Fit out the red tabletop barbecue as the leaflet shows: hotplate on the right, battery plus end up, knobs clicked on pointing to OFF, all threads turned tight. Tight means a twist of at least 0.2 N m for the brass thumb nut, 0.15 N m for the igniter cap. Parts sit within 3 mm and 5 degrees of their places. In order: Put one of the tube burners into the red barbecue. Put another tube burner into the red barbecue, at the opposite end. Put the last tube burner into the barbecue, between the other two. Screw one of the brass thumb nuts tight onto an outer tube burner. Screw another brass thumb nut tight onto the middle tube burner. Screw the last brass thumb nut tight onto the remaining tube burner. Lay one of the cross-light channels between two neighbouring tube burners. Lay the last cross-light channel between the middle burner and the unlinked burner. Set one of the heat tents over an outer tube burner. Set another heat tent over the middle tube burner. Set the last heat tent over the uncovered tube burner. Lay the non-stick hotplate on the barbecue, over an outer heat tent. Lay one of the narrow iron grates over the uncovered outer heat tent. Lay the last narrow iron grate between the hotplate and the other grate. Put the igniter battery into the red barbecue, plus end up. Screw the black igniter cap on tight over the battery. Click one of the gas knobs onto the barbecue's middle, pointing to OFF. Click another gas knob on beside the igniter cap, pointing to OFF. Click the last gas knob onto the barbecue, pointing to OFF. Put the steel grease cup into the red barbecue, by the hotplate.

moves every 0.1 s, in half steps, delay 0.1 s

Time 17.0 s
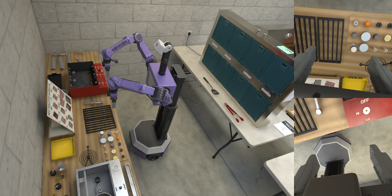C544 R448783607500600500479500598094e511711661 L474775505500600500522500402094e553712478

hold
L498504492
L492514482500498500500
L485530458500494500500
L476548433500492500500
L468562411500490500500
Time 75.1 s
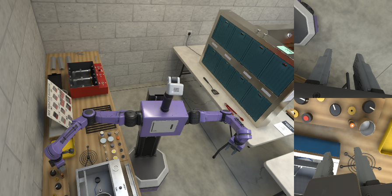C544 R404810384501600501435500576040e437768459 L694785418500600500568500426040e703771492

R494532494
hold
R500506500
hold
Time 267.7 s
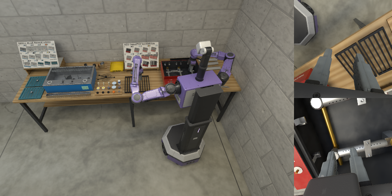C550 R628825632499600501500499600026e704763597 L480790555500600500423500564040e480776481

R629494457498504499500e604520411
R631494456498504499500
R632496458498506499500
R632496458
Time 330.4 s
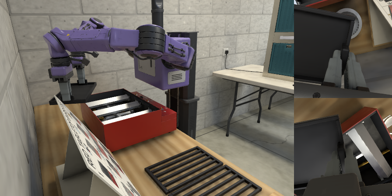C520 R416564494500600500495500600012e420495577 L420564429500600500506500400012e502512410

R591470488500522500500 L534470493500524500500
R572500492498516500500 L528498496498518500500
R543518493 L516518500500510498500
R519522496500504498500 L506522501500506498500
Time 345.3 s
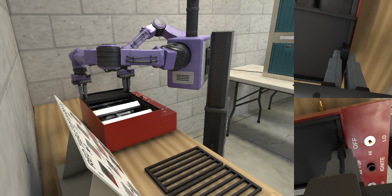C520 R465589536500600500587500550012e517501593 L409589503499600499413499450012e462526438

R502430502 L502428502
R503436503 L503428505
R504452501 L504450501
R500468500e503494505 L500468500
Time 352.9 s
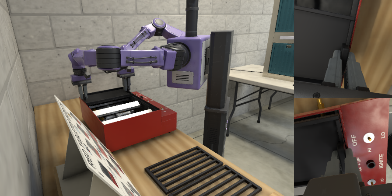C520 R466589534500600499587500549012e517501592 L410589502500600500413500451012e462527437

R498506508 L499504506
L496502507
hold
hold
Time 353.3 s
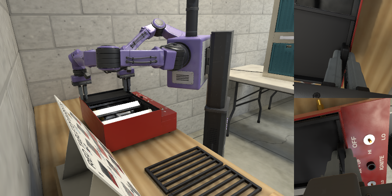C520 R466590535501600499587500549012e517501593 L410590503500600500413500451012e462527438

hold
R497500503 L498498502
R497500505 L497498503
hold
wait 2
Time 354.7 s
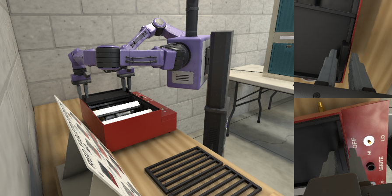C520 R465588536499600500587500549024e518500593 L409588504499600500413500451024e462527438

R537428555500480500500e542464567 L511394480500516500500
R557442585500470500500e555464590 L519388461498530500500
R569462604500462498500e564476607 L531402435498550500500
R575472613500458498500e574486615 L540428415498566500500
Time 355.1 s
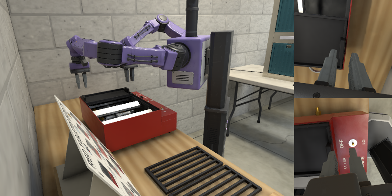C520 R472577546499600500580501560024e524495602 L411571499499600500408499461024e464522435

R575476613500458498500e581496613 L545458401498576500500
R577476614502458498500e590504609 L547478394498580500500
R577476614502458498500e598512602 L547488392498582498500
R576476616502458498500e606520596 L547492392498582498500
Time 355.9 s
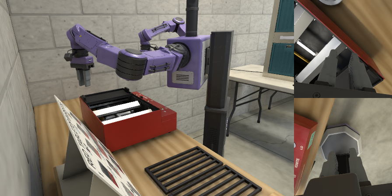C520 R498568585499600499541501591024e557497639 L427561465499600501414498550024e485530411

R577478614502458498500e628562549 L547492392498582500500
R576476616502458498500e627570537 L547492392498582500500
R576476616503458497500e621576525 L547494394496584499500
R576476616503458497500 L547494394496584499500e571530477
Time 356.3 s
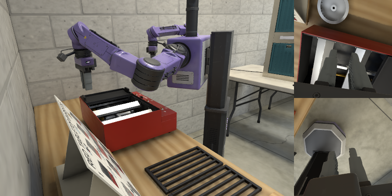C520 R511564605498600499517501598024e580508648 L435560446498600501447498585024e498537403

R576478616503458497500 L545496399498578498500e572518479
R574478615502458498500 L541496411498568498500e568506482
R574476615502458498500 L530502433498550500500e554502488
R574476615501460496500 L517510459498532500500
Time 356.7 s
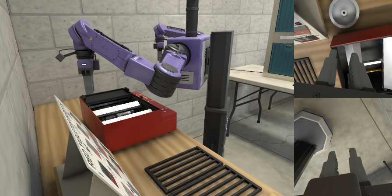C520 R524560624498600500492500600024e600523650 L442559430499600501490499599024e511541399

R576476616501458496500 L506514483
R574478615503458497500 L501510494
R570480608502460498500
R564480598502466498500
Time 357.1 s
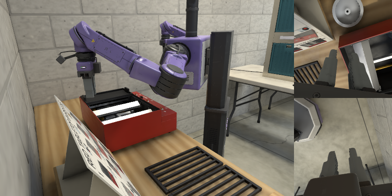C520 R536555644499600499468500595024e611537647 L444561426499600500500500600024e515542399

R550484577502472498500
R533490553503482497500
R518494529500488498500
R508498512500496498500
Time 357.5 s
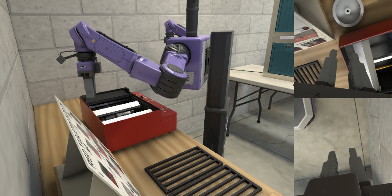C520 R545553656499600500454500589024e617539644 L444561426499600500499500600024e515542398

hold
hold
hold
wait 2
R498500500 L500502500
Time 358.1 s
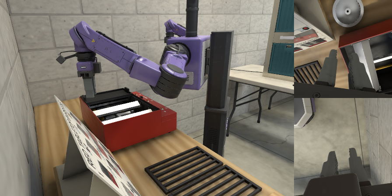C520 R545553657500600500453500588024e617539643 L444561426499600500499500600024e515542399

L498502500
R498500500
hold
hold
hold
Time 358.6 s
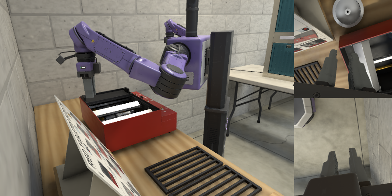C520 R545553657500600500453500588024e617538643 L444561426499600500499500600024e515542399

B498500503
B493500513
R500500500 B486500529
R500498498 L505500495 B478499545
B470498558
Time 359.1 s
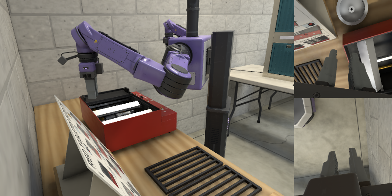C520 R542553656500600500450500586024e615539644 L448561421500600500496500600024e521542396

R501498496 L506500493 B465498568
L505498497 B461497574
R500500500500498500500 B459497578
L502498500 B459497579
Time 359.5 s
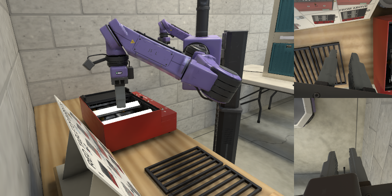C520 R530553643500600500435500576024e604538645 L480561396499600500478500598024e556542384

B461497575
B464498570
B468498560
L497500503 B475499548
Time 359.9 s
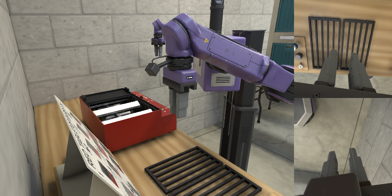C520 R519553627500600500420500560024e591538644 L523561374499600500458499591024e599542379

R500502502 B482499535
L493500503 B490500518
R497502503500502500500
R499502504 L493500503
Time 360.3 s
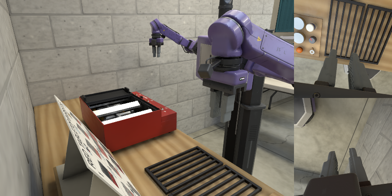C520 R516553618500600500414500551024e585538643 L546561367499600500449499586024e621542380

hold
hold
hold
L504502501500500500518
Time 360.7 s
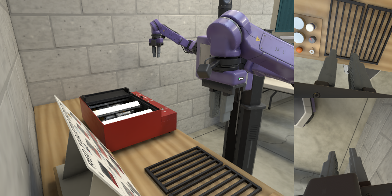C520 R516553618500600500415500552024e585539643 L545561368499600500449500586024e620542380

L505510503
L512540509e526510512
L520576513e540524521
L527606516e551540530
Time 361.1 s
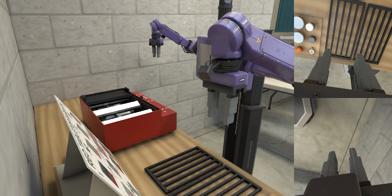C520 R516553618500600500415500552024e585539643 L546563368499600500449500586042e622543380

L529616517
L529620519
L527620518500502500500
L527620518
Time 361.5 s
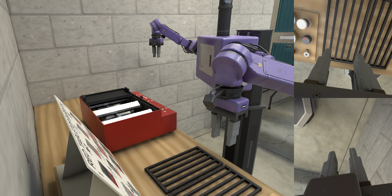C520 R516553618500600500415500552024e585539643 L551582371500600500449500586042e630551386

L527618518e531572552
L523604515e525566551
L517586514e521548542
L510558508e516518522
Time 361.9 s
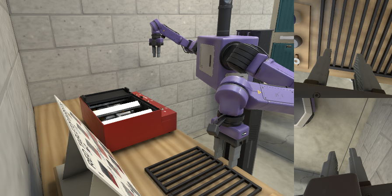C520 R516553618500600500415500552024e585539643 L555603374500600500450500586042e635563394

L505538503e514500509
L502518500e508494502
Le504496501
hold
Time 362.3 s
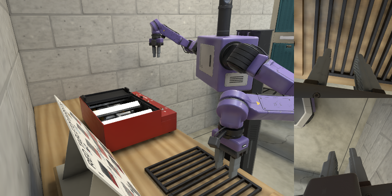C520 R516553618500600500415500552024e585539643 L557611375500600500450500586042e637565397

hold
hold
L495488497
L484484490
L464500479
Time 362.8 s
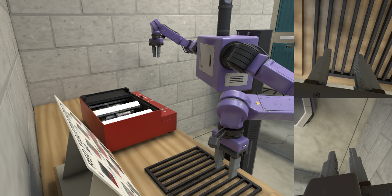C520 R516553618500600500415500552024e585538643 L556610375499600500450500586042e637564397

L449530472
L456564476
L474582486e475530501
L493580496e493536515
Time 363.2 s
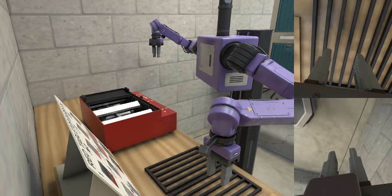C520 R516553618500600500415500552024e585538643 L549616371500600500450500586042e631564391

L500562500
L502542500
L500528500
L500518500
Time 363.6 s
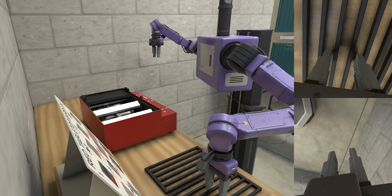C520 R516553618500600500415500552024e585539643 L549626371500600500450500586042e629568393

hold
hold
hold
L500500500500502500479
hold
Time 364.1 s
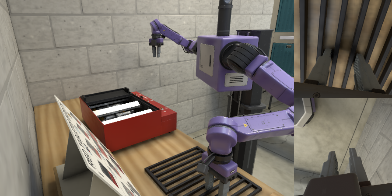C520 R516553618500600500415500552024e585539643 L548628371500600500450500586042e629569394

L500500500
hold
L500496500
L500482500
L500460500e505492497
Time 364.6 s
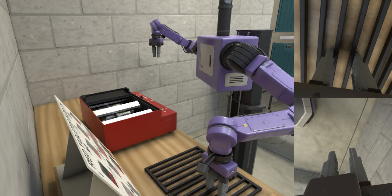C520 R516553618500600500415500552024e585539643 L549628370500600500450500587034e629569394

L500420502e503478488
L497384503e502462480
L489354514e496450470
L478352526e486440462
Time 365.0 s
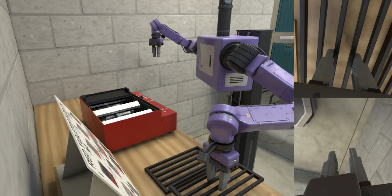C520 R516553618500600500415500552024e585539643 L549616371500600501450500587034e630566392

L456366548
L440388566
L425412586500500502500
L417430596
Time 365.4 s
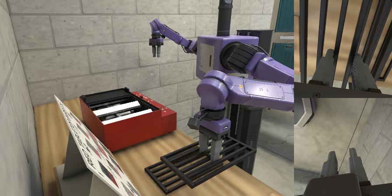C520 R516553618500600500415500552024e585539643 L542595379500600500450500586034e626555385

L413444603
L411450605
L411452605
L411452605
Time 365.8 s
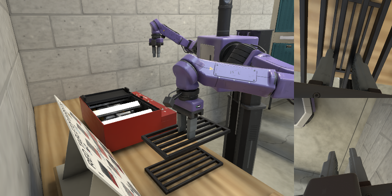C520 R516553618500600500415500552024e585539643 L527587396500600500449500586034e610544377

L411452605
L412450607
L411450605
L411450605
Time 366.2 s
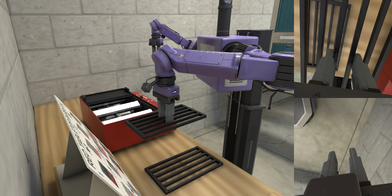C520 R516553618500600500415500552024e585539643 L511581413501600500449500586034e589531375

L411450605
L411450605
L412450607
L412450607
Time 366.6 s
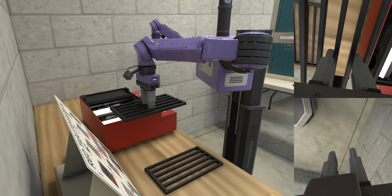C520 R516553618500600500415500552024e585539643 L496574431501600500450500586034e567519382

L412450607
L413450603
L419458595e419476586
L432470581
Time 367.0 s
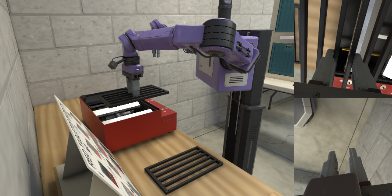C520 R516553618500600500415500552024e585539643 L481568448501600500450500586034e549510396

L457488554501500504500
L479498528
L494500507
L500494500
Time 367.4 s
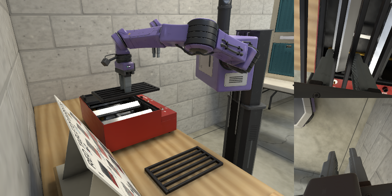C520 R515553618500600500415500552024e585539643 L473568457500600500450500586034e540509406

hold
hold
hold
hold
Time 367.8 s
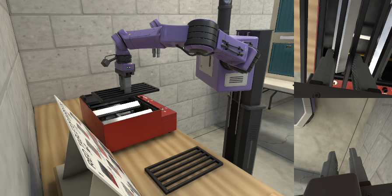C520 R516553618500600500415500552024e585539643 L473568457499600500450499586034e540510406

L504488501
hold
L505486503
L503488503
hold
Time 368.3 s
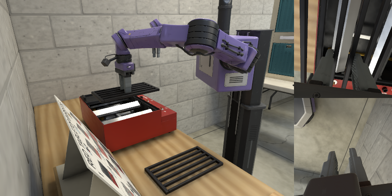C520 R516553618500600500415500552024e585539643 L473568457499600500450499586034e540509406

hold
L500506502
L499524504
L499554504498500500500
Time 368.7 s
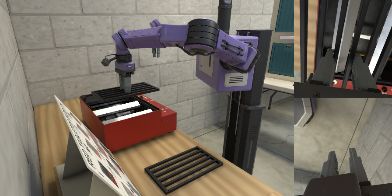C520 R516553618500600500415500552024e585539643 L473569457499600500450499586034e540509406

L500576502
L502586502
L502580500e489542495
L504558501e491536496
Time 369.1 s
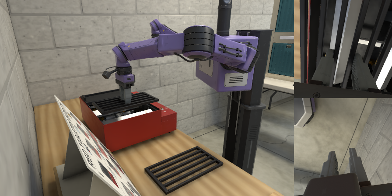C520 R516553618500600500415500552024e585539643 L472583458499600500450500586034e538514406

L504538501e495526497
L504522501e498512500
L504516499e498508500
L505510497e500504498
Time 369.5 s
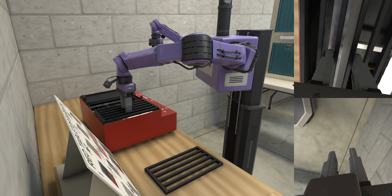C520 R516553618500600500415500552024e585539643 L472591458499600500450500586034e537519406

L505508497
L505504497
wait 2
L505490497
L505472497
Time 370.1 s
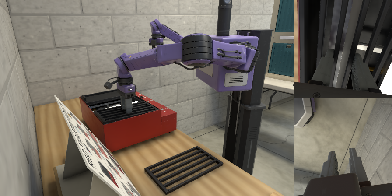C520 R516553618500600500415500552024e585539643 L473592458498600499450500587034e537520405

L504438499
L502404500502500498500
L502394502502500500500
L503408503504502501500
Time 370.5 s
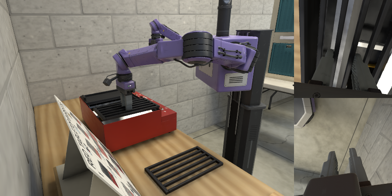C520 R515553618500600500415500552024e585539643 L473586457500600500450500586034e538516405

L502446502
L500480500502500500500
hold
hold
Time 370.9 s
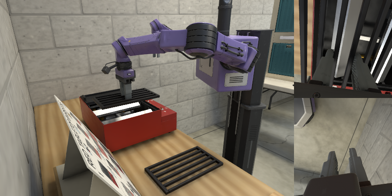C520 R516553618500600500415500552024e585539643 L473575457500600502450498587034e540512405

hold
L503490503
hold
hold
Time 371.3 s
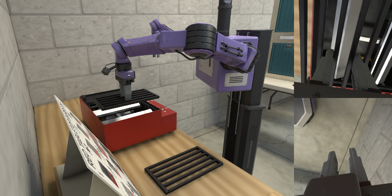C520 R516553618500600500415500552024e585539643 L473576457500600502450498586034e539512405

hold
hold
L502490500
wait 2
L503506503e497514497
L503524505500500498500e492520500
